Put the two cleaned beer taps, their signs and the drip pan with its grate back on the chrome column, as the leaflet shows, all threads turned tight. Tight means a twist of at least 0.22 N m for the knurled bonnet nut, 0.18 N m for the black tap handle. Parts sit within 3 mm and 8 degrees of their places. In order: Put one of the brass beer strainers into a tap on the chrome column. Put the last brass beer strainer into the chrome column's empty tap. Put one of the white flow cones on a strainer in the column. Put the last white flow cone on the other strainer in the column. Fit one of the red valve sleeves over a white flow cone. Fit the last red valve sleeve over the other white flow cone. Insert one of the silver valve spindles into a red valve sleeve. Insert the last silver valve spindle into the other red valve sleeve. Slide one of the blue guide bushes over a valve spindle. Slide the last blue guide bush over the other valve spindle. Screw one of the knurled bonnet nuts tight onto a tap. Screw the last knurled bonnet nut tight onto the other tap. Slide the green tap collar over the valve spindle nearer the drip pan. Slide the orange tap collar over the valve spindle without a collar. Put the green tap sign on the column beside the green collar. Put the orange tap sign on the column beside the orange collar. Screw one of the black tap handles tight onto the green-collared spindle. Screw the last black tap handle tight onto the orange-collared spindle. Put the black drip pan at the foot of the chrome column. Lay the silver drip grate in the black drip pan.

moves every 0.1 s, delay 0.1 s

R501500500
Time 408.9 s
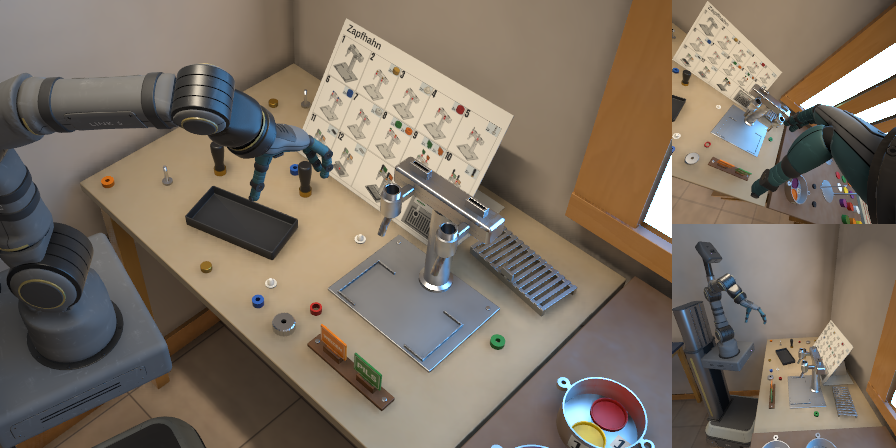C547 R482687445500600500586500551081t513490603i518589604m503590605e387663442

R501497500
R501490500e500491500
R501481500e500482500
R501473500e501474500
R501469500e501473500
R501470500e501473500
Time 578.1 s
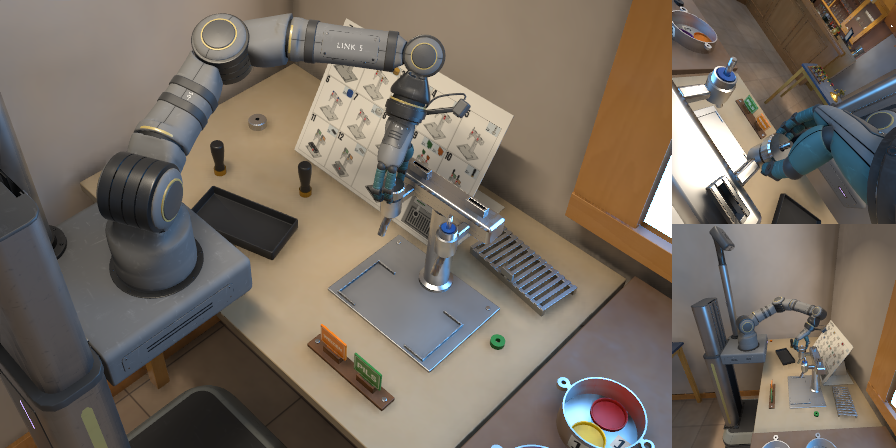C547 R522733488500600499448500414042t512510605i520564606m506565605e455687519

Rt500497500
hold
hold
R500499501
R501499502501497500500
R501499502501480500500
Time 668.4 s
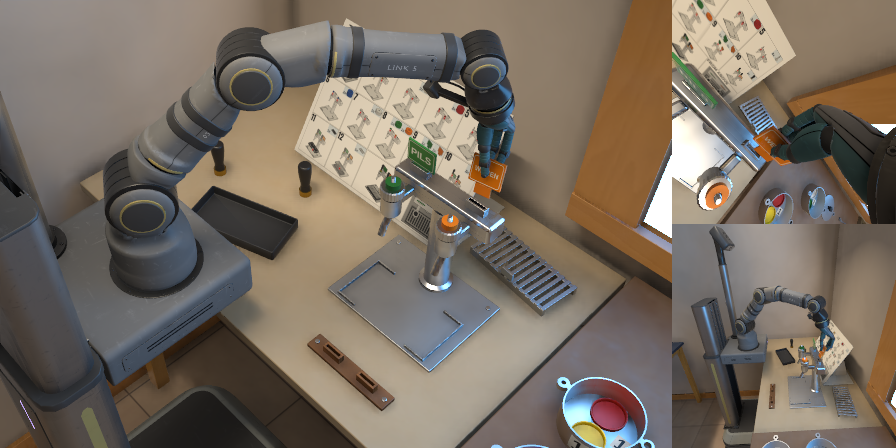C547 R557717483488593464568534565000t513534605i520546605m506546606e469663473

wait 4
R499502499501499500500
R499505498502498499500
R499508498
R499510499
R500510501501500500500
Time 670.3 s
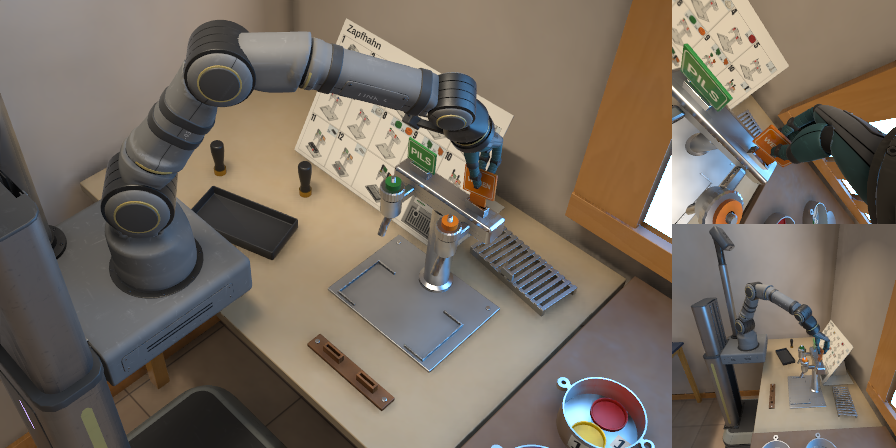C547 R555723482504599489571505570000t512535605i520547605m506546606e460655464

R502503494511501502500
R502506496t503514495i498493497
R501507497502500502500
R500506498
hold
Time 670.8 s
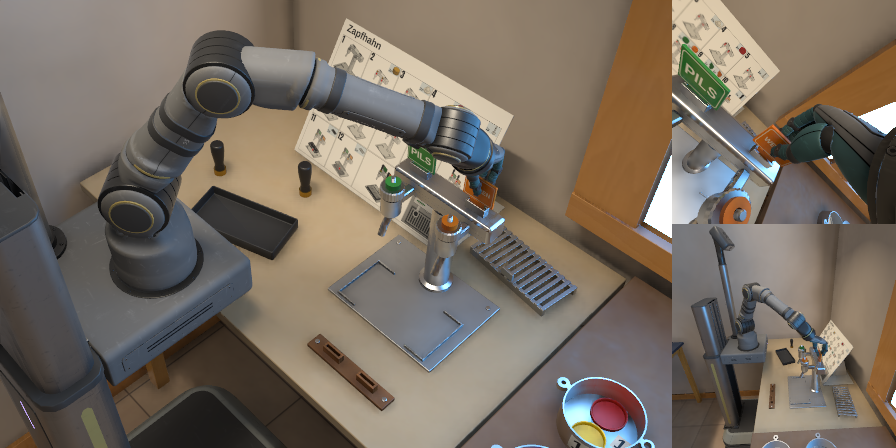C547 R555725480502600502572497570000t513534605i520546605m506546606e462657461

hold
hold
Rt501511496i499495498m499494497
Rt500504499i500498499m500498499
Rt500499500i500501500m500501500
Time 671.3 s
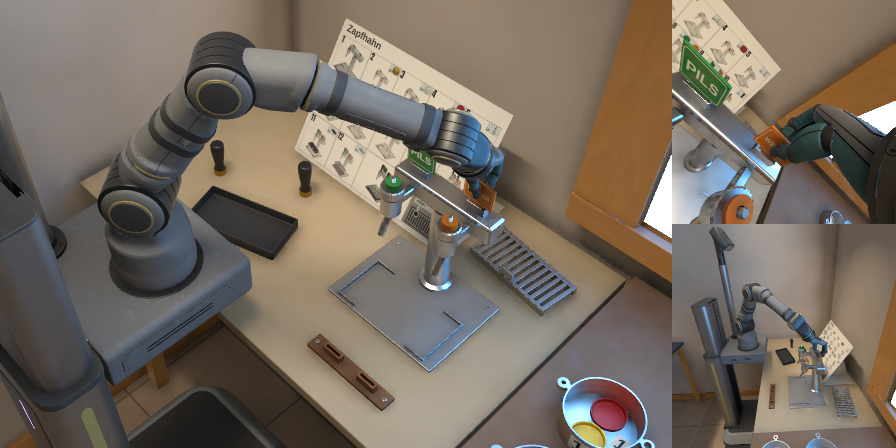C547 R555725479502600502572497570000t513534605i520547605m506546606e462657461

Rt500499500i500501500m500501500
Rt500498500i500502500m500502500
Rt500498500i500503500m500502500
Rt500493499i500506500m500505499
Rt500492499i500507500m500506499
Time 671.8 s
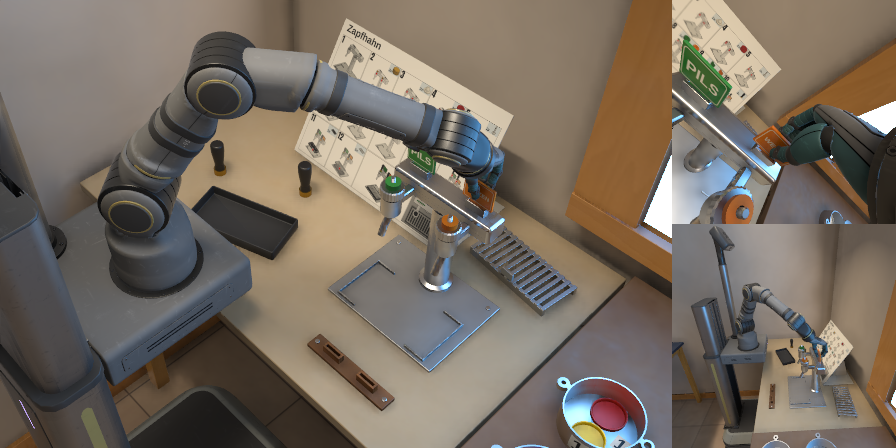C547 R555725479502600502572497570007t513530605i520550605m506549606e462657461

Rt500494499i500504500
Ri500501500
R500498500
R500489500
R499478501t500497500i500503500m500503500
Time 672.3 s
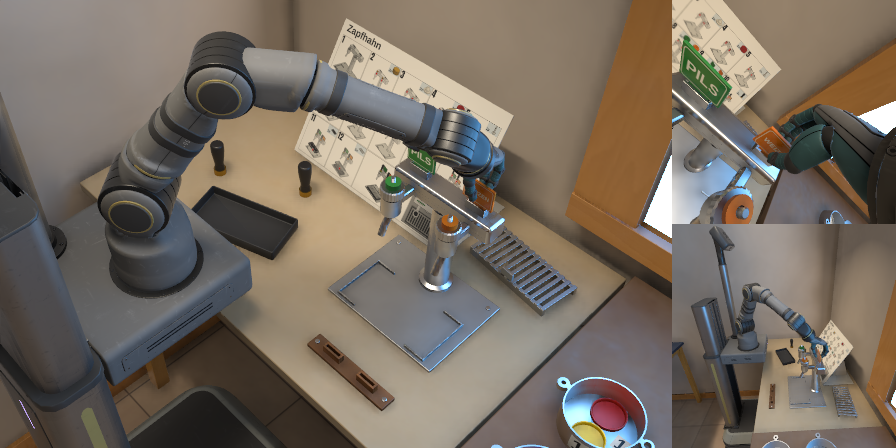C547 R555725479502600502572497570017t513525604i520554605m506554605e462657461

R492470509500499500500t500491500i500509500m500509500
R482469519499497500500t500488500i500512500m500512500
R470475533499495500500
R460483542499494500500t500494500
R455491547499493500500
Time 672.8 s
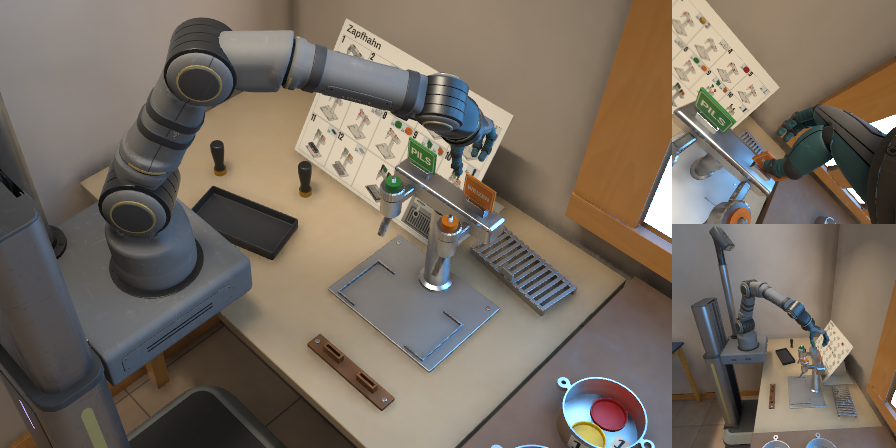C547 R546713489503600501568498573040t512513604i520566605m506566605e453651464

R452496547499493500500
R452500548499493500500
R452503547499493500500
R452506547499493501500
R452508545500493501500
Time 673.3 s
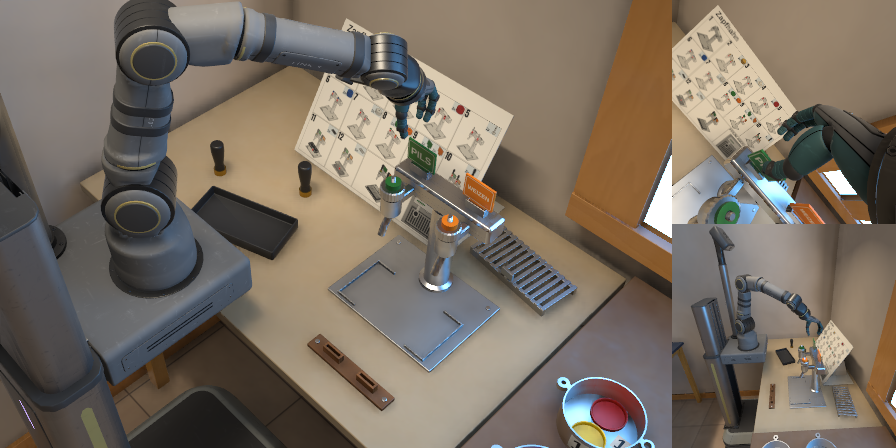C547 R526713509503600500561499580042t512512604i520566605m506566605e438647467

R451511545500493501500
R451514544500493501500
R451518542500493501500
R451522540500493501500
R452525538500493501500
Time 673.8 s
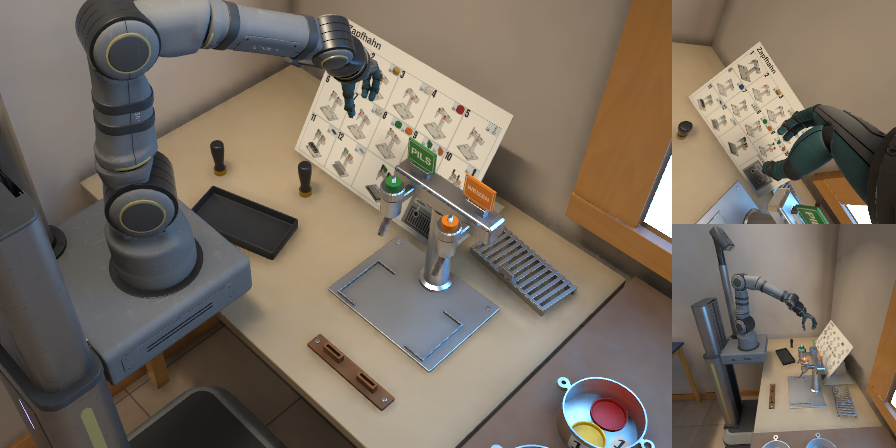C547 R505720528502600500552499585042t512512604i520566605m506566605e429646468

R452528538500492501500
R454531536500492502500
R454534534500492502500
R454536532499492502500
R454537530500491501500
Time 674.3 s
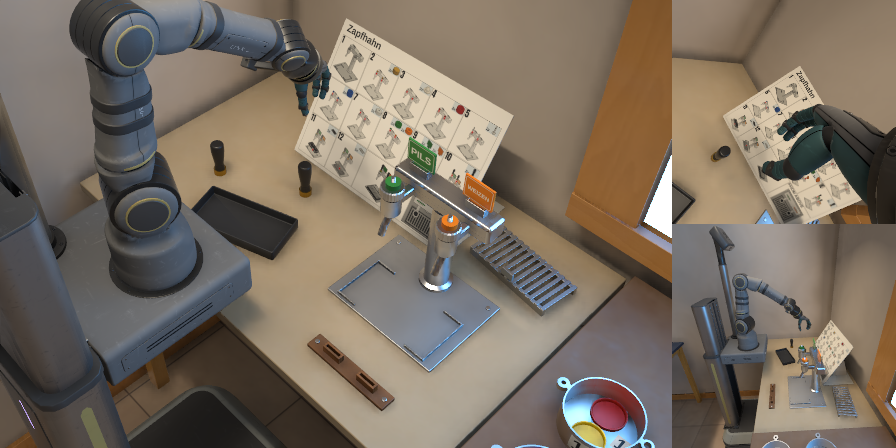C547 R484733544500600499542501591042t512512604i520566605m506566605e430646470

R453538528500491501500
R452539526500491501500
R451538525500492500500
R450538524500492500500
R449537522501492500500
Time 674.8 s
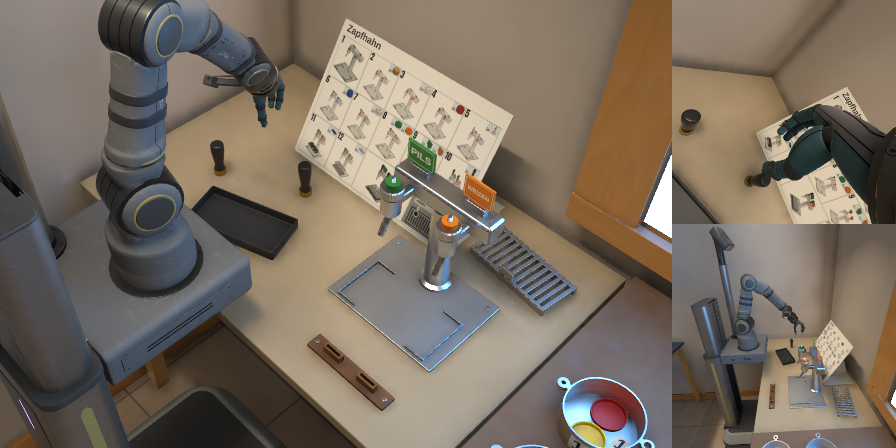C547 R463750555500600499530501595042t512512604i520566605m506566605e437648478

R448537521501492500500
R448538519501492500500
R451538518501492500500
R462537513501494500500e506519537
R474532509501496500500
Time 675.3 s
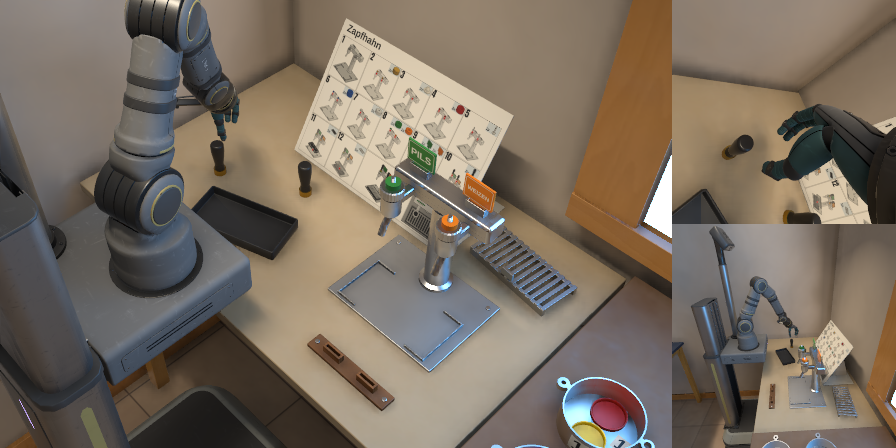C547 R442767563501600499519501598042t512512604i520566605m506566605e441655494

R487521504
hold
hold
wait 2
R501500500
R501506500
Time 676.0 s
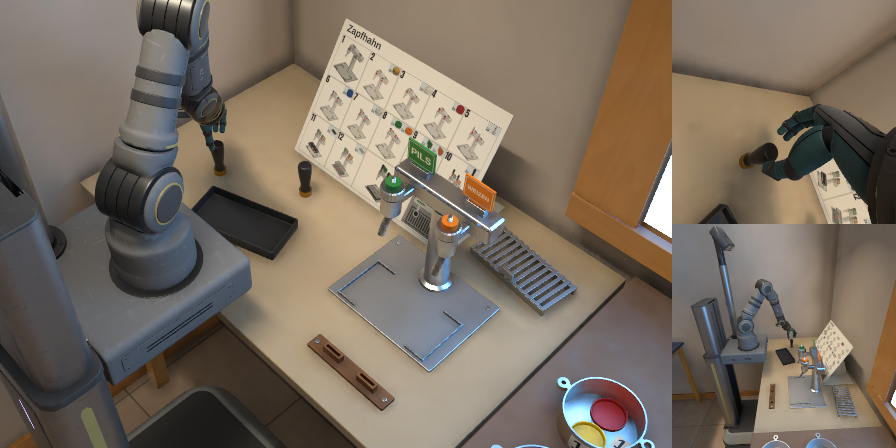C547 R439772565501600500517500598042t512512604i520566605m506566605e442658499

R501517500
R501526500
R501530500
R501524500
R501514499
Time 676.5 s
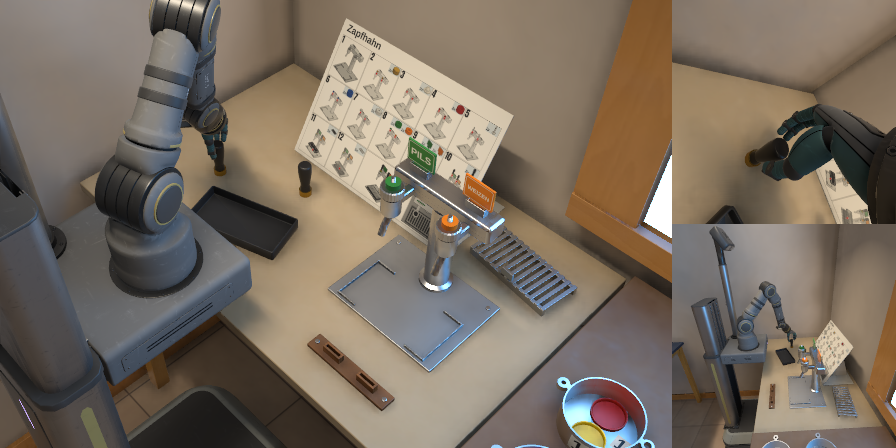C547 R439781565501600500518500598042t512512604i520566605m506566605e447664506

hold
hold
Rt500506500i500495500m500495500
hold
Rm500495500
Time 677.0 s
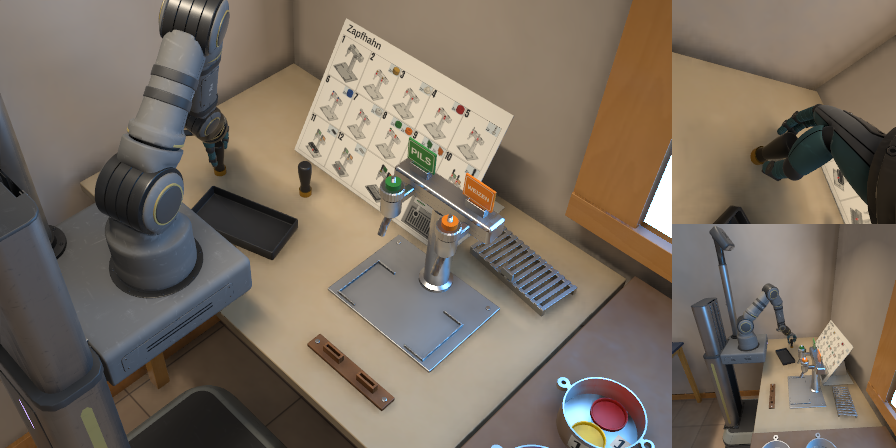C547 R439783565501600500517500598038t512514604i520564605m506564605e447665506

Rt500504500i500496500m500495500
Rt500504500i500496500m500495500
Ri500496500m500495500
Rt500504500i500496500m500495500
Rt500504500i500496500m500495500
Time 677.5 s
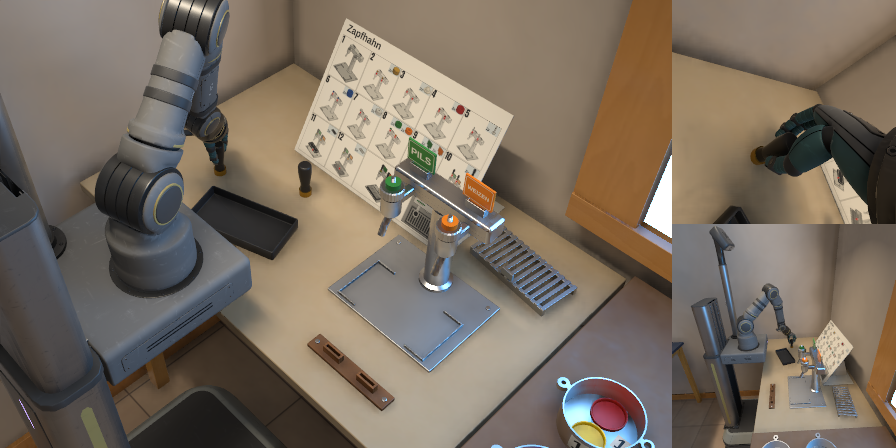C547 R439783565501600500517500598025t513520604i520558605m506557605e447665506

Rt500504500i500496500m500495500
Rt500499500i500496500m499500500
Ri500495500
Rt500504499i500499500m500497499
Rt501510498i500499499m500495498
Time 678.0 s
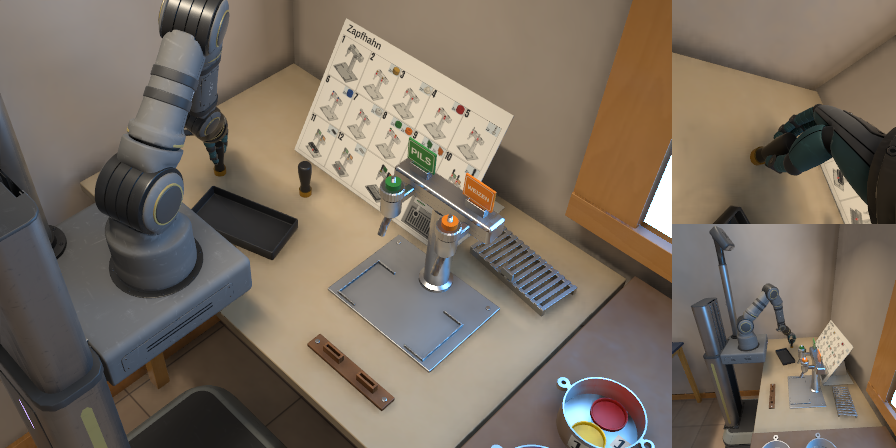C547 R439783565501600500517500598022t512520605i520553606m505555606e447665506

Rt501512498m500495498
Rt501510498i499498499
Ri499497499
Ri499496499m500494498
hold
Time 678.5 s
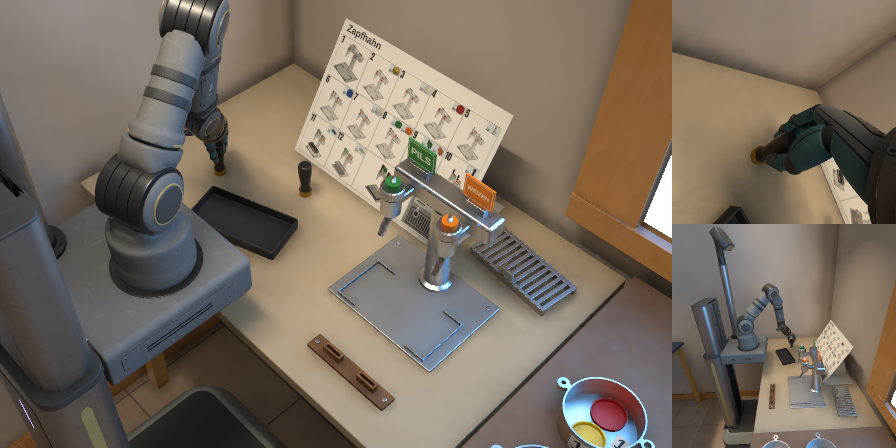C547 R439783565501600500517500598020t513523604i520555605m505554605e447665506

hold
R504486498t500509498
R509472495499500500500
R520458490497501500500
R529452483495502499500i500496499
R537451479495502499500t500511497i500495499m500494498
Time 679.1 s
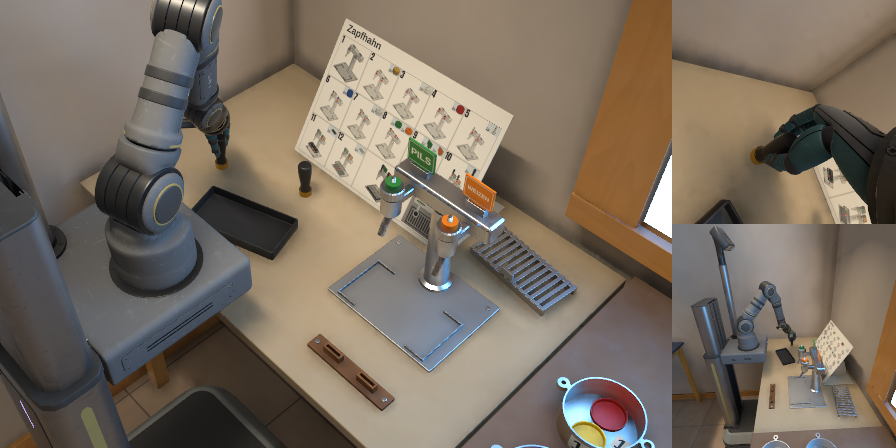C547 R443774563501600498518502598019t513522605i520554605m506554605e443657497

R541452476495502499500
R543454473495502499500
R544456472495501499500m499493498
R544457470496501499500
R544459468497501500500
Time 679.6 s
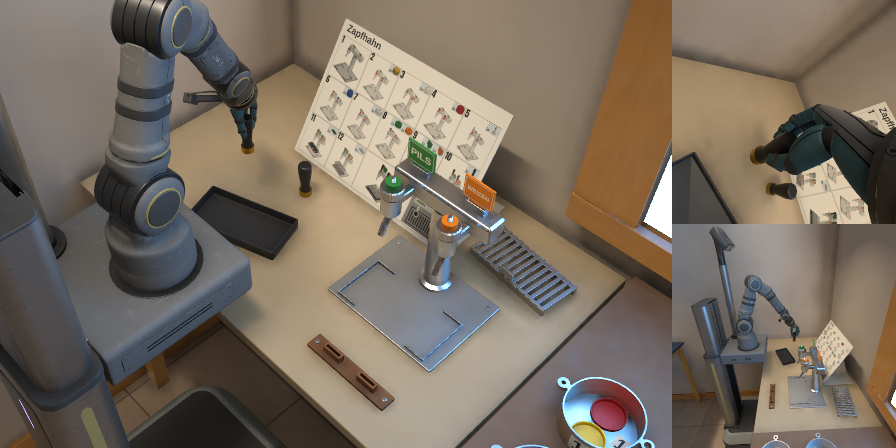C547 R460754552502600491520508598019t513523604i520554605m505554606e436648477

R543459466498501500500
R542461464
R542462463500500500500
R542464462
R543465460501499501500
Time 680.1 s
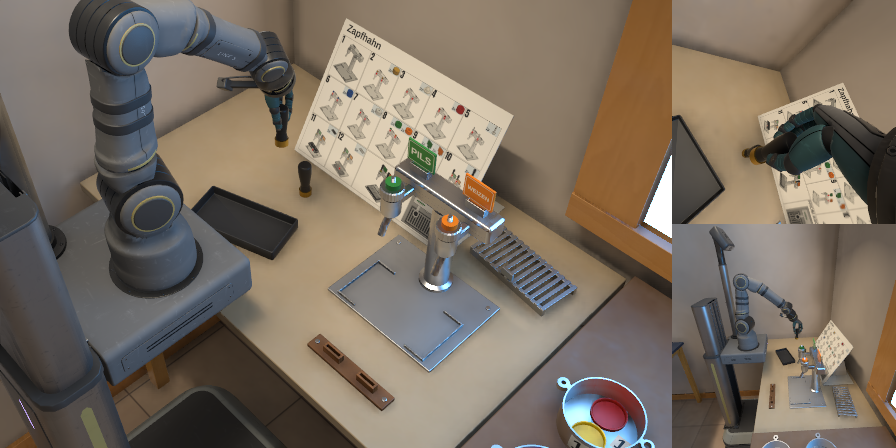C547 R477737537502599490521510597019t513523604i520554605m505554606e427646468

R543466459502499501500
R543467458502499501500
R542469457503499501500
R542471456502498501500
R542472455503498501500
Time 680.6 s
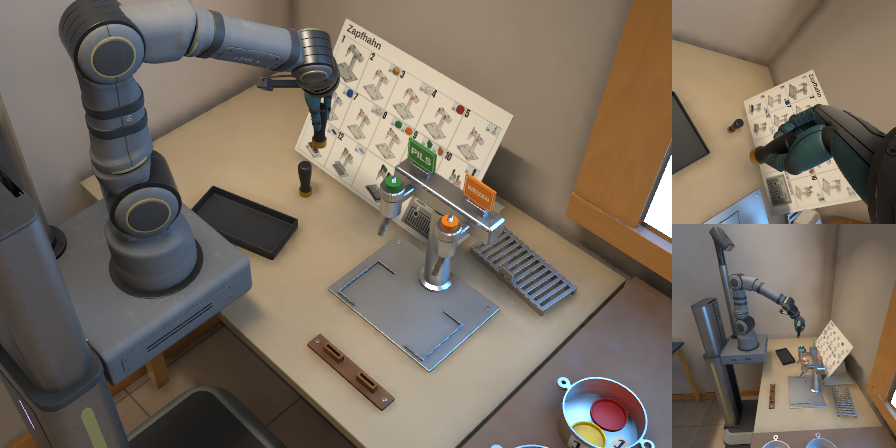C547 R495722519501600493519506598019t513523604i520554605m505554606e427646465

R543473455503499501500
R543474454503499500500
R543477453503500500500
R541480454503500500500
R535490461502500500500
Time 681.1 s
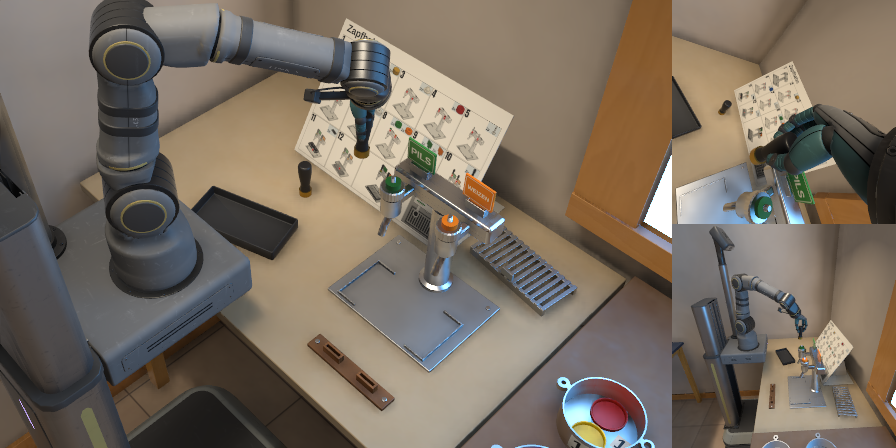C547 R513711499500600498518502598019t513523604i520554605m505554606e437647466

R526499471
R515504484
hold
hold
hold
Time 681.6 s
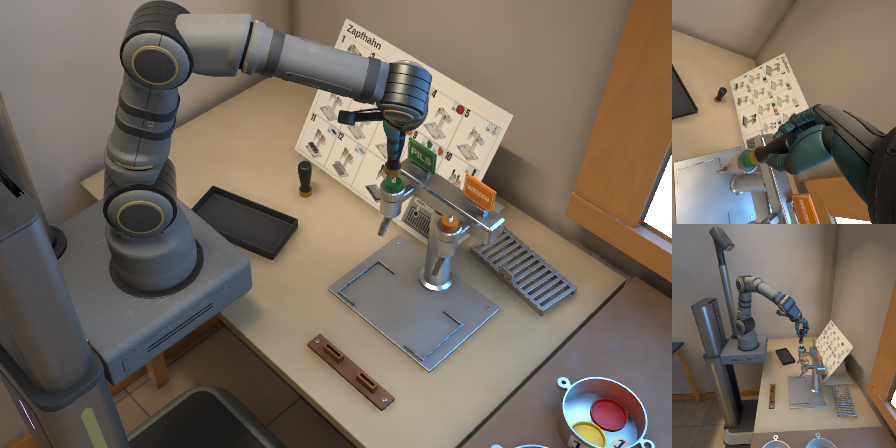C547 R521711489500600500517500598019t513523604i520554605m505554606e443648466

hold
R501499501501500500500
R502500501
R503501501
R503503501
R502504501
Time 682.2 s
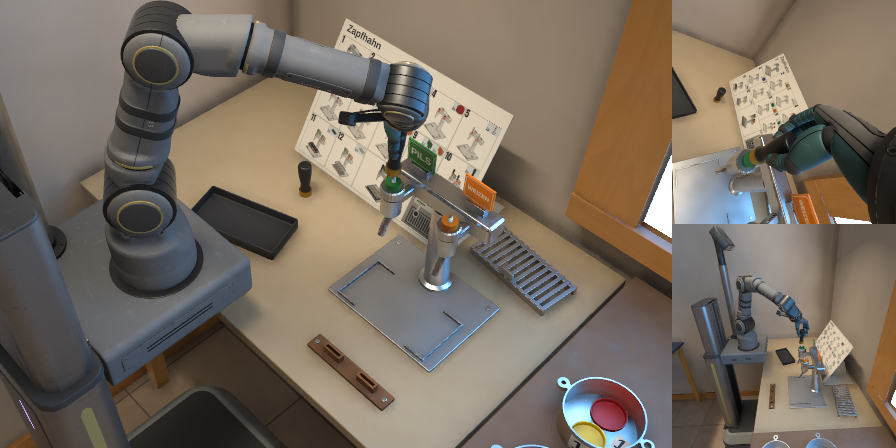C547 R522711489500600500517500598019t513523604i520554605m505554606e444648466

R501504501
R500505501
R501505500
R501505500
R501505500
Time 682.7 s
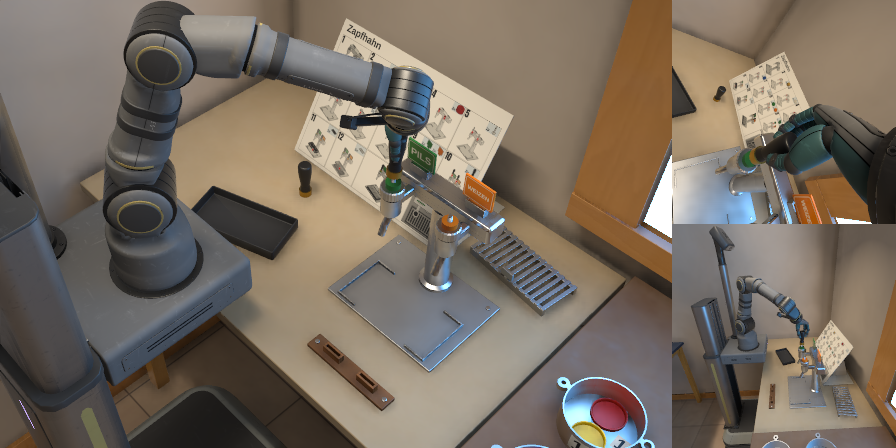C547 R522713489500600500517500598019t513523604i520554605m505554606e445649466

R500505500
R500505501t502511498m500493497
R500505500
hold
R501499500t500512497i498496499m500495498
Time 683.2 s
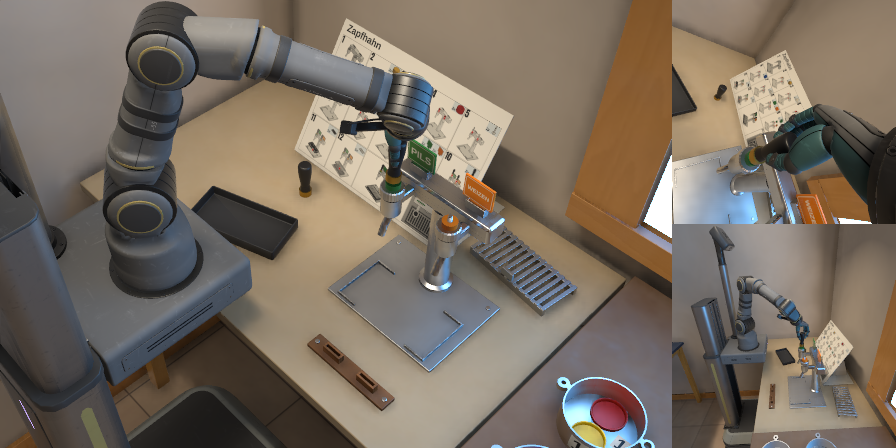C547 R522715489500600500517500598019t514522605i520554605m505552605e445649466

R501499501
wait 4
R501500500
R500501500500503500500
R500501500500521500500
R500501500499542500500t499512497
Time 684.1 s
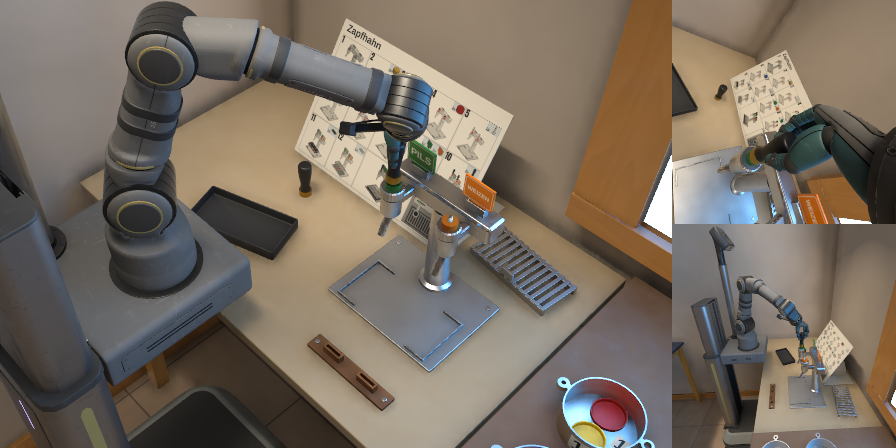C547 R522715489500600500519500598019t514522605i519554605m505553605e443648466

R500500499499559500500
R500500500500563500500
R500500500501560500500
R501500500501555499500
R501500500500552499500
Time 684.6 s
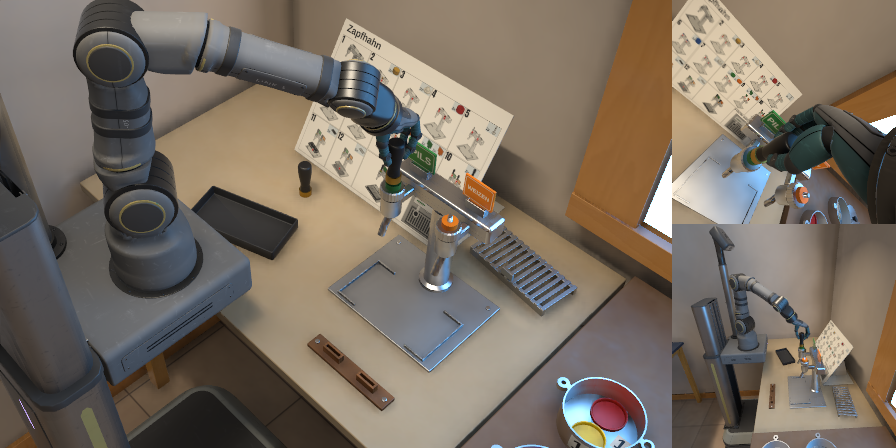C547 R522715489500600500585500553019t512523605i519554605m505554605e426646464

R500500500500550500500
R500501500500551500500
R500501500500555501500
R501501500499560500500
R501500499499564500500t502510497i500494498
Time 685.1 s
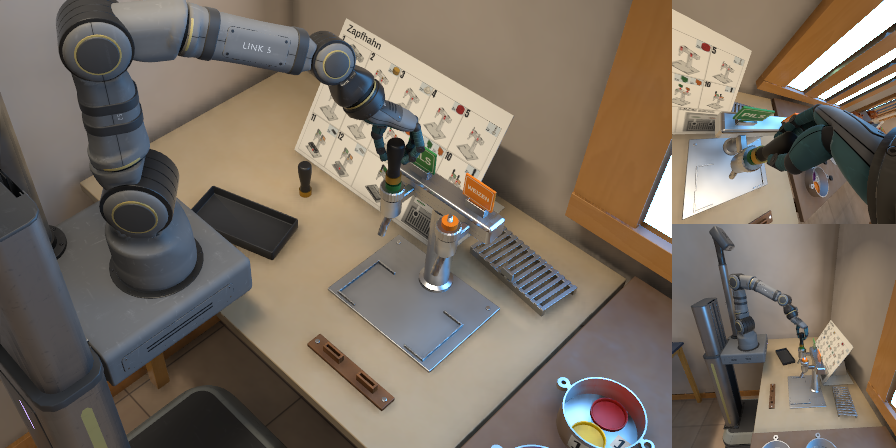C547 R521715489499600500598501479019t511523605i519555605m505554605e425646468

R501500499499566499500
R500500499500566499500
R500500500500566499500e564515501
R500500500500566500500
R500500500500564500500
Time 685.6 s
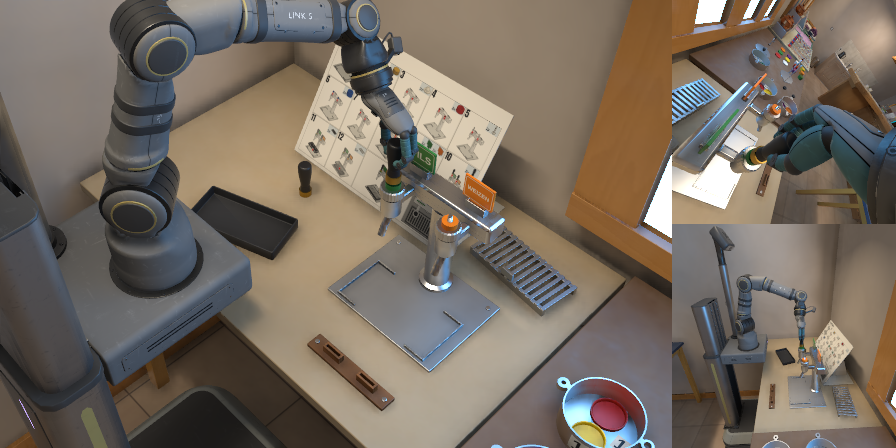C547 R521715489500600500539500408019t512523604i520554605m505554605e449650469

R500499500500548501500
R500497500500527500500
R500496500t503511498
R500497500500502500500
hold
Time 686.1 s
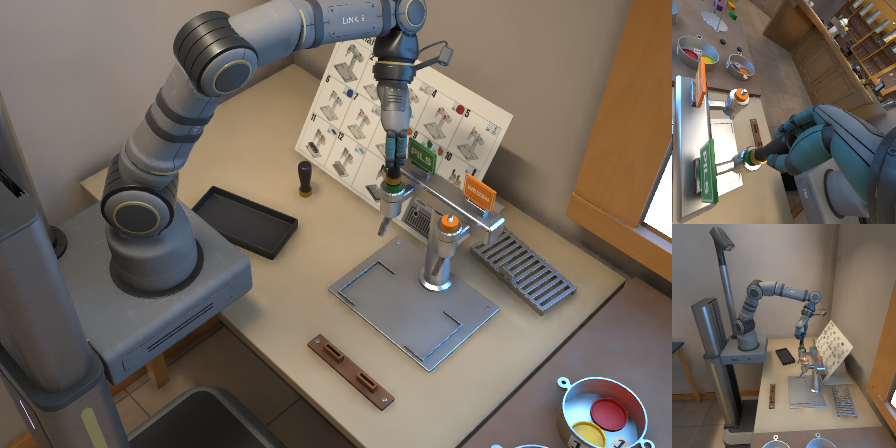C547 R521715489500600500487500401019t512522605i520554605m505554605e459655471

hold
R500499500
hold
hold
hold
R500499500
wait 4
Rt502506498i499497499m500496498
Rt500501500i500499500m500499500
Rt500499500i500501500m500501500
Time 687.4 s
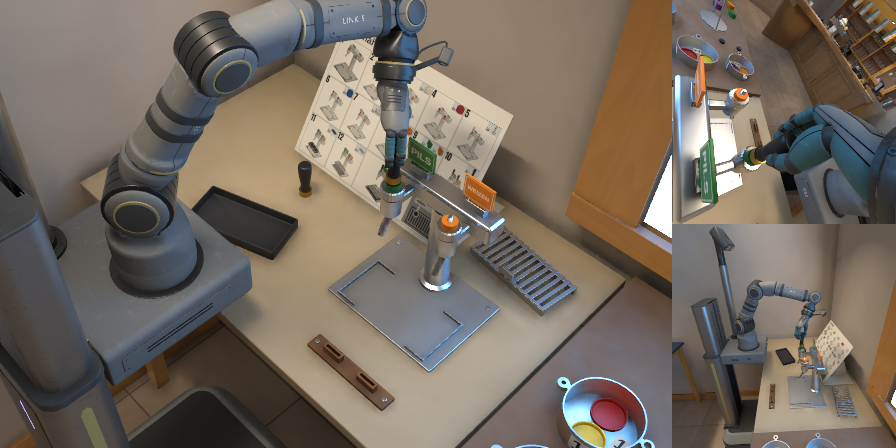C547 R521715489500600500487500401021t512521605i520555605m505554606e459655471

Rt500499500i500502500m500502500
R500500500t500498500i500502500m500502500
Rt500497500i500503500m500503500
Rt500493500i500508500m500508500
Rt500489499i500513500m500513499
Rt500490499i500512500m500513499
hold
